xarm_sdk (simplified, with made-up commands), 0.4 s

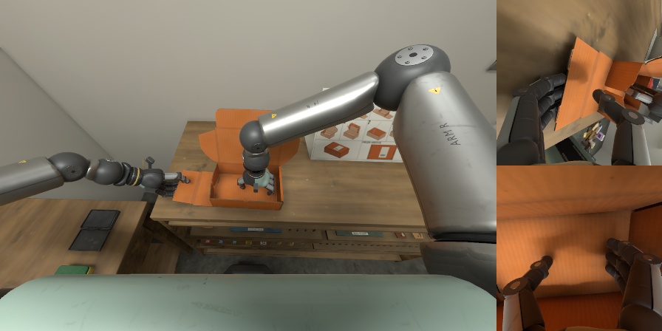R 455 -30 22, 16 -5 -99, -5 -100 4, 84, tips 0 -52 145, 23 50 147, 0 50 147, -23 50 146. L 458 264 34, 25 -63 -73, 13 -73 67, 41, tips 0 31 145, 23 -28 147, 0 -29 147, -23 -27 146. Base. Head 0 53. Camera 125 3 597, 61 0 -80, 0 -100 0
right.set_servo_cartesian([455.1, -29.8, 22.1, 177.7, -9.4, -2.7])
right.set_gripper_position(565)
right.move_thumb(0.0, -52.0, 144.9)
right.move_index(23.0, 49.5, 146.6)
right.move_middle(0.0, 49.5, 146.8)
right.move_ring(-23.0, 50.4, 146.2)
left.set_servo_cartesian([458.0, 264.4, 33.7, 137.4, -5.5, 15.4])
left.set_gripper_position(280)
left.move_thumb(0.0, 30.6, 145.1)
left.move_index(23.0, -28.1, 146.7)
left.move_middle(0.0, -28.6, 146.8)
left.move_ring(-23.0, -26.6, 145.6)
base.move(0.0, 0.0, 0.0)
head.move(0.1, 52.7)

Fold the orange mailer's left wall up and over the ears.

right.set_servo_cartesian([454.8, -30.1, 9.2, 179.5, -10.1, -2.8])
right.set_gripper_position(556)
right.move_thumb(0.0, -50.1, 145.1)
right.move_index(23.0, 49.9, 146.6)
right.move_middle(0.0, 49.6, 146.7)
right.move_ring(-23.0, 39.6, 148.5)
left.set_servo_cartesian([453.7, 240.6, 54.6, 135.7, 0.3, 1.4])
left.set_gripper_position(283)
left.move_thumb(0.0, 31.0, 145.0)
left.move_index(23.0, -28.2, 146.7)
left.move_middle(0.0, -28.9, 146.8)
left.move_ring(-23.0, -34.5, 147.6)
